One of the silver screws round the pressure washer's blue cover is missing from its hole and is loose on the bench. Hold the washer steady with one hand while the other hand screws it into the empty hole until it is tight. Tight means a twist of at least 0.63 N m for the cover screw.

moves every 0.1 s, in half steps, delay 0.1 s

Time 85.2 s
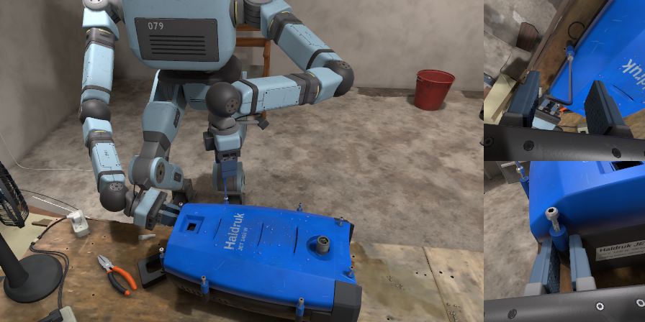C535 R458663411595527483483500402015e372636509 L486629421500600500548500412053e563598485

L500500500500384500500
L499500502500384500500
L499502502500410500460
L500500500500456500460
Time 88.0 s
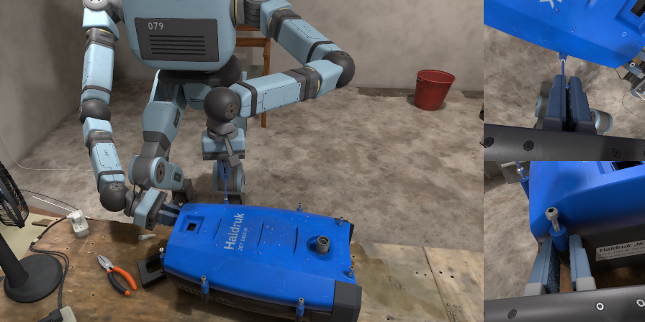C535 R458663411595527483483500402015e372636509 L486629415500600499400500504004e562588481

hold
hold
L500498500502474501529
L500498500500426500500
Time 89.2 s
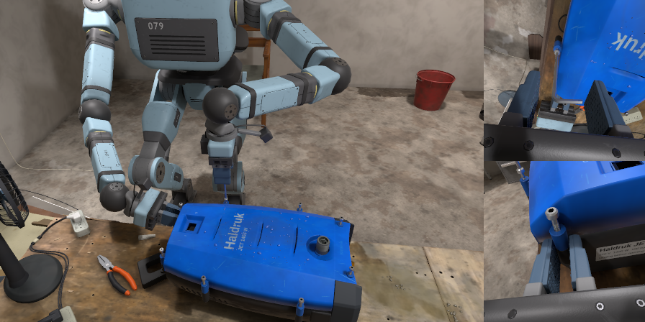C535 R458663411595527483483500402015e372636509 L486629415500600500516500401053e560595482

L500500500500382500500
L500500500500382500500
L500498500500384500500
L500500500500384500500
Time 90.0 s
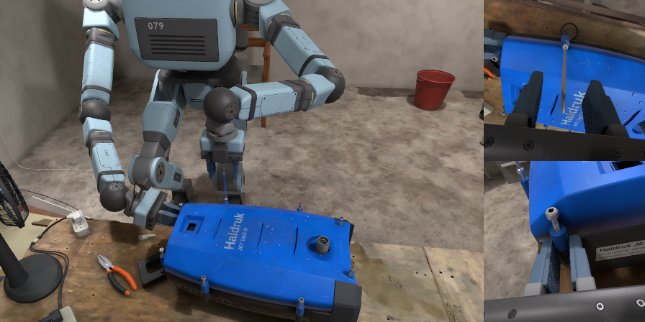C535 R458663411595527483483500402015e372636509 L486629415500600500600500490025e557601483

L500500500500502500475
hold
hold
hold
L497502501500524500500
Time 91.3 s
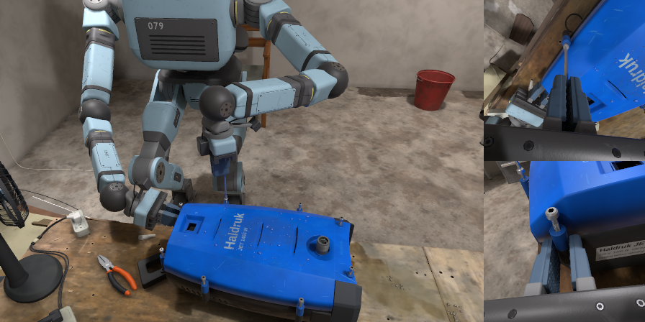C535 R458663411595527483483500402015e372636509 L483629418500600500517500402004e560595482

L502502511501606498500
L505502510500606500500
L505502508500604500500
L507502509501606498500
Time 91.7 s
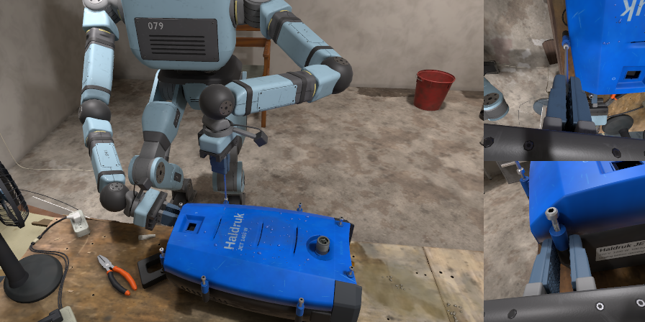C535 R458663411595527483483500402015e372636509 L484629420499600500443499418004e562592482

L508502507501606498500
L510502506500606500500
L511502504500606500500
L507502503500582500500
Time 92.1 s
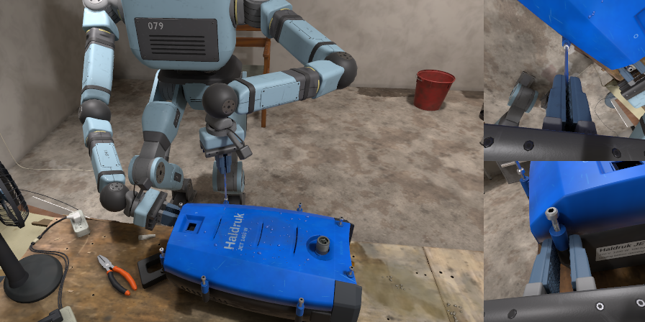C535 R458663411595527483483500402015e372636509 L486629421500600499402500482004e565589483

L504502501503540499500
hold
L501502503502504501500
hold
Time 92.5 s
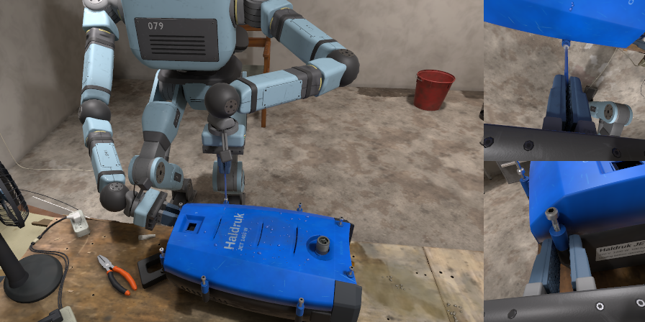C535 R458663411595527483483500402015e372636509 L486629421500600499400500509004e565588483

hold
L499502502503502499520
hold
L502502501502502501500
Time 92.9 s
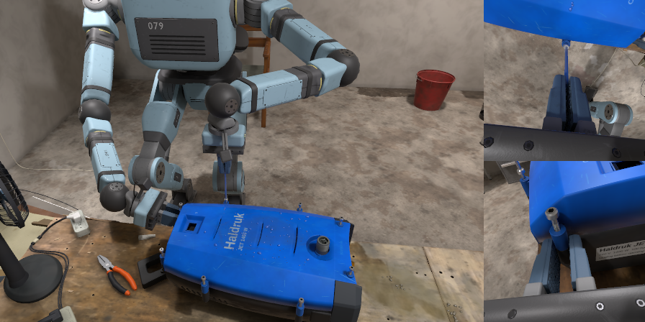C535 R458663411595527483483500402015e372636509 L486630422500600500400500509020e565588483

hold
L500498500500474500529
L500498500500426500500
L500500500500394500500
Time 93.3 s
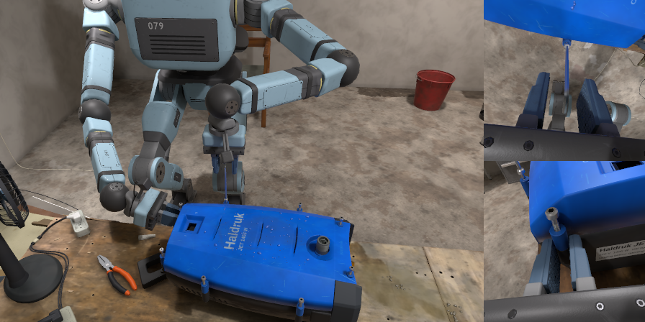C535 R458663411595527483483500402015e372636509 L486630422500600500400500494053e565589483

L500500500500384500500
L500500500500384500500
L500500500500384500500
L500500500500384500500e494524504
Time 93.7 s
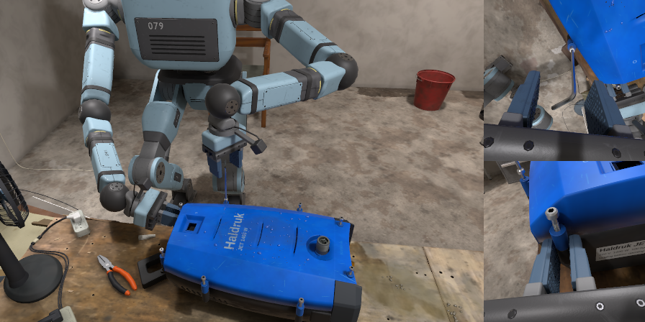C535 R458663411595527483483500402015e372636509 L487630422500600500442500419053e564592484

L498500499500384500500
L498500499500382500500
L500500500498384499500
L500500500498384499500
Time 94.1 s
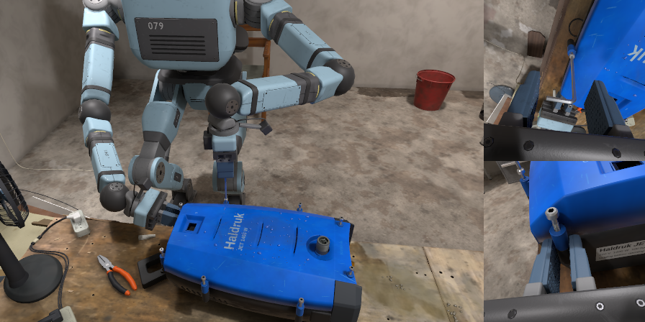C535 R458663411595527483483500402015e372636509 L486630421500600500527500404053e563597485

L500500500500384500500
L500500500500384500500
L500500500500384500500
L500500500500410500460
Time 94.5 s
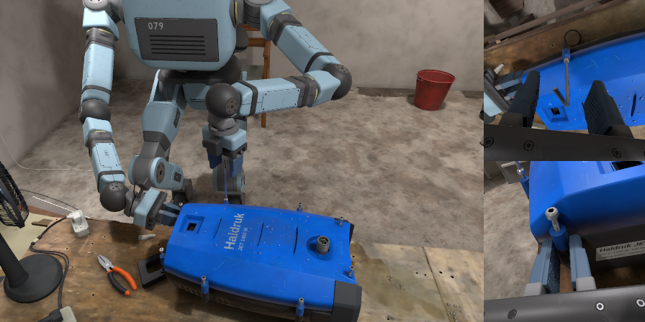C535 R458663411595527483483500402015e372636509 L486630421500600500592500461053e562601485

L500500500500458500460
L500500500500490500460
L500500500500500500462
hold
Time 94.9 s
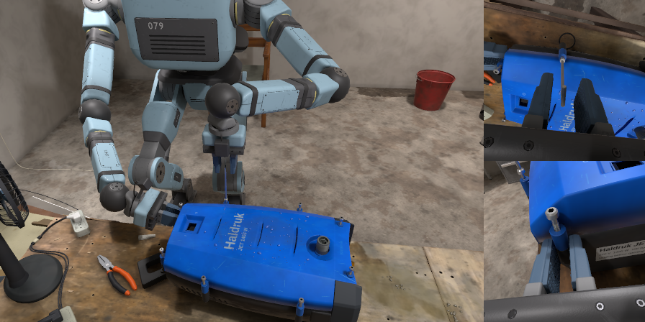C535 R458663411595527483483500402015e372636509 L487630421500600500599500490011e561602485

hold
L502500501500524500500
L507502498500566500500
L510502497500594500500
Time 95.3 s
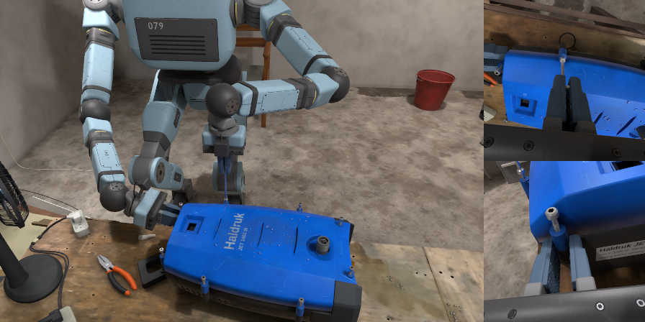C535 R458663411595527483483500402015e372636509 L487630421500600500597500477004e562600485

L510502495500604500500
L509502493500606500500
L507502492500606500500
L506502491500606500500
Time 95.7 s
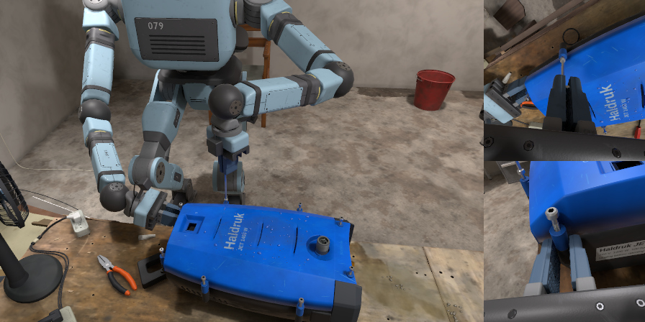C535 R458663411595527483483500402015e372636509 L489630420500600500554500416004e564596485

L504502491500606500500
L502502490500606500500
L500502489500606500500
L497502490500606500500
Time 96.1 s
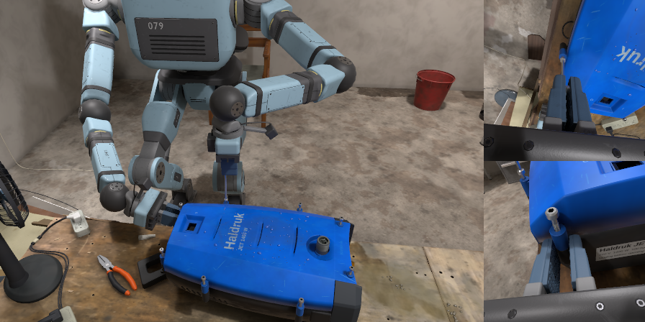C535 R458663411595527483483500402015e372636509 L489630418500600500478499402004e564592484

L495502492501606498500
L494502493501606498500
L492502493502606501500
L491502494502606501500
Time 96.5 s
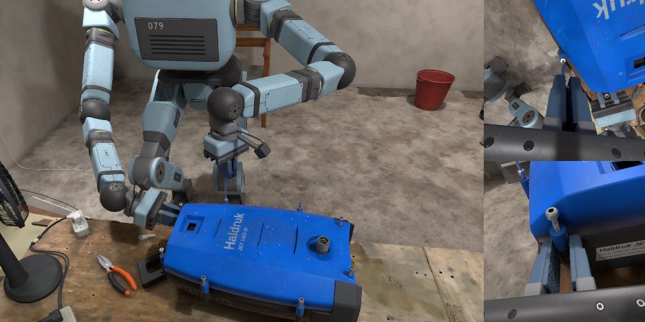C535 R458663411595527483483500402015e372636509 L488630416500600499416500446004e562589482

L490502498501606498500
L494502500501582498520
L498502499502540501500
L500502500
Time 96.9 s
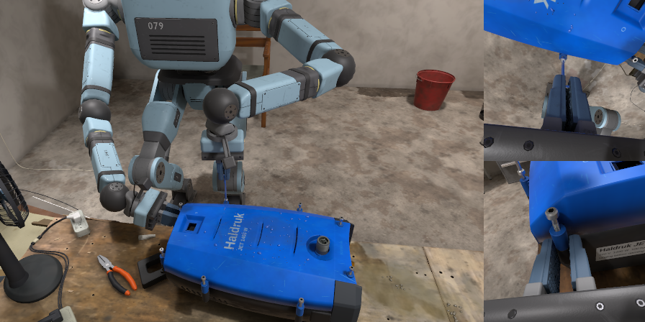C535 R458663411595527483483500402015e372636509 L486630415500600499400500508004e562588481

hold
hold
hold
L500500500500474500529e497510501
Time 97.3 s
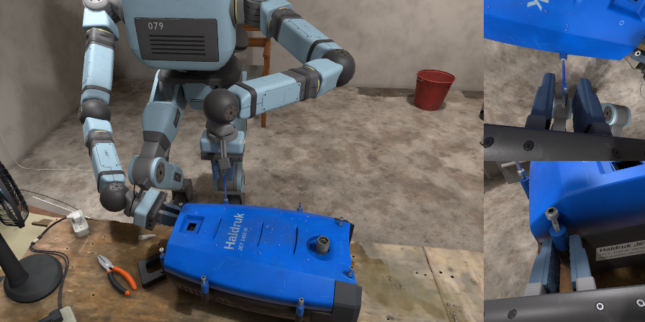C535 R458663411595527483483500402015e372636509 L486630415500600500400500510024e562588481

L500500500500426500500
L500500500501394498500
L500498500500384500500
L500500500500384500500
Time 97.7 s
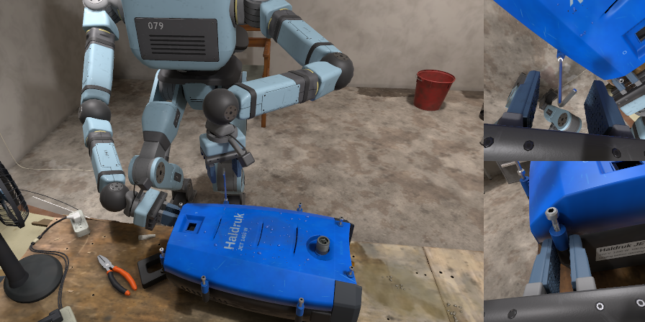C535 R458663411595527483483500402015e372636509 L486630415500600500418500442053e561591481

L500500500500384500500
L498500499500384500500
L500500500500384500500
L500500500500384500500
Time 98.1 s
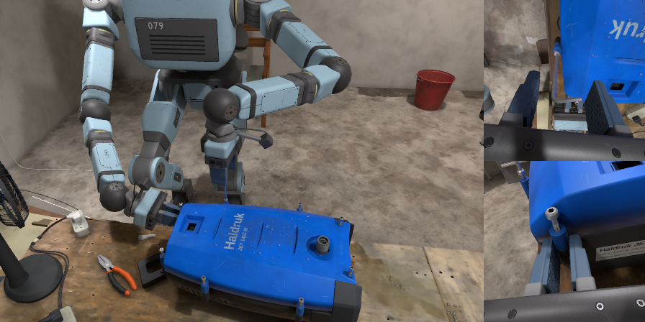C535 R458663411595527483483500402015e372636509 L486630415500600500494500400053e560594482

L500500500500384500500
L500500500500384500500e494522504
L500500500500382500500
L500500500500384500500
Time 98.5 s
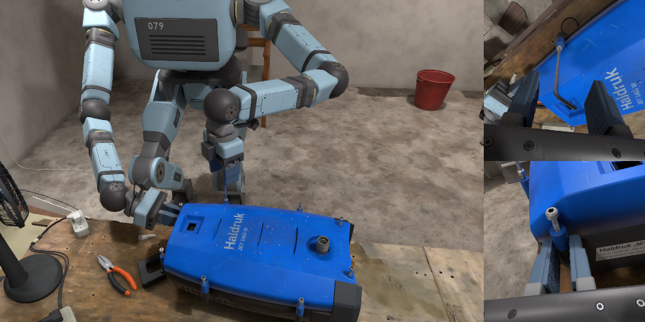C535 R458663411595527483483500402015e372636509 L486630415500600500574500433053e559598483

L499500502501384498500
L500500500501410498460
L500500500500458500460
L500500500500490500460
